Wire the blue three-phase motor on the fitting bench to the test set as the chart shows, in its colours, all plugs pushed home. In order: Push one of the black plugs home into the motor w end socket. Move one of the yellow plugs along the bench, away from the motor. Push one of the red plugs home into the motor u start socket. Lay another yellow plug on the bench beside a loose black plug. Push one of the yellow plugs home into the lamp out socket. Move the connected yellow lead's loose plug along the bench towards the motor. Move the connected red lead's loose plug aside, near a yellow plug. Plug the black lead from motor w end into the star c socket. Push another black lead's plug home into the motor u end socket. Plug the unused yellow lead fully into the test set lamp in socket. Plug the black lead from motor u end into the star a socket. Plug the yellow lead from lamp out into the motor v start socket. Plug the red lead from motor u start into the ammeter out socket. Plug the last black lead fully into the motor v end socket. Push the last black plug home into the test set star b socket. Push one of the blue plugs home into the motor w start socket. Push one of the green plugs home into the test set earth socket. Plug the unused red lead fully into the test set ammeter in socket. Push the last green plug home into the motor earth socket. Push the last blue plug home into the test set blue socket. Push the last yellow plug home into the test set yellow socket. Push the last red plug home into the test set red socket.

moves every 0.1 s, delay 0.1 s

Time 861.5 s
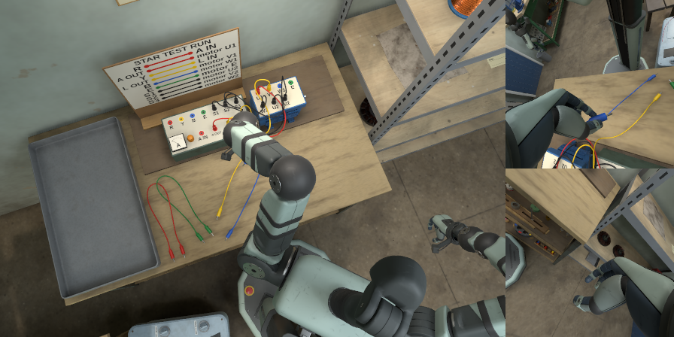C577 R644825271502594466491534594017t512519604i513560605m506536562r492534555e657712226 L497788327462592509414461534000t514469604i513450605m505462553r492464547e518692287

L517485546513489495500t502483493i503519492
L517487547514489495500
L516489547514489495500
L516490548514489495500t504483493
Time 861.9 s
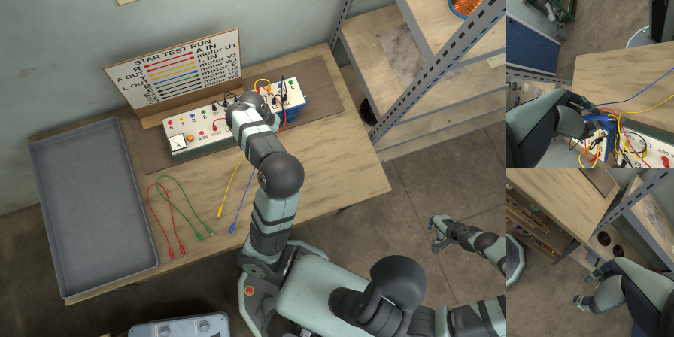C577 R644825271502594466491534594017t512519604i513560605m506536562r492534555e657712226 L505782349466591522408463511000t511468603i522453605m505462553r492464547e513691288

L517492549514489495500t505484493i494514493
L517495549514489496500t503492497i495505497
L516498549514489496500t503494498i497505498
L515502548514489495500t503511505i496490504m500501510r500502509
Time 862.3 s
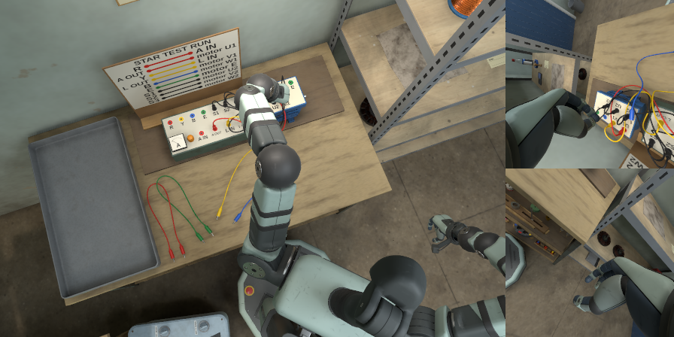C577 R644825271502594466491534594017t512519604i513560605m506536562r492534555e657712226 L512778371467588534406469488000t508459600i516461601m505462553r492464547e512694294

L515506548514489495500t505507505i499494504
L514516545514489495500t505504504i499496503
L512526539514489496500t504499502i500502501
L508539527513489496500t502496499i500504499
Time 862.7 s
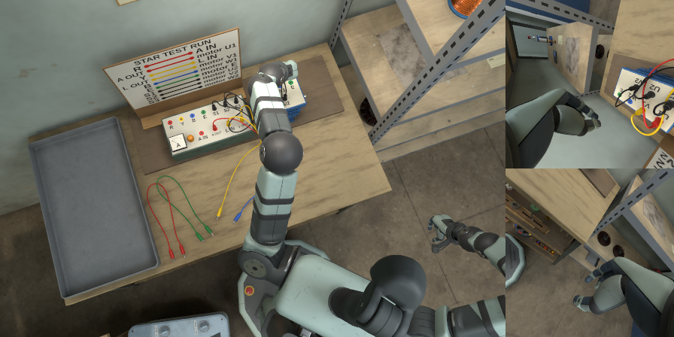C577 R644825271502594466491534594017t512519604i513560605m506536562r492534555e657712226 L519783392467582546408481467000t511466605i514454606m505463562r492466555e514702303

L503531511509493497500t502487495i502513495m500500498r500500498
Lt502488496i502511496m500500497
L498501497t501494498i501505498r500500497
L499498498500500500500t501495499i501505499m500500497
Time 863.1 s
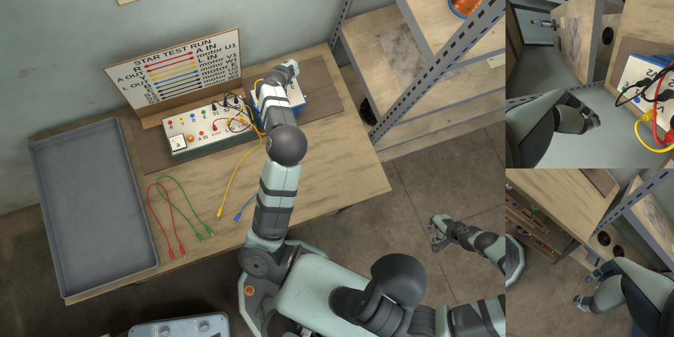C577 R644825271502594466491534594017t512519604i513560605m506536562r492534555e657712225 L520792398465579551410488457000t512464604i514456606m505463560r492466554e517709309

Lm500500497r500500498
L500500499t501496498i501505498r500500498
L502501492501499500500t501499499i500502499m500500499r500500499
L504500483501498500500t501507499i499493500m500500503r500500502
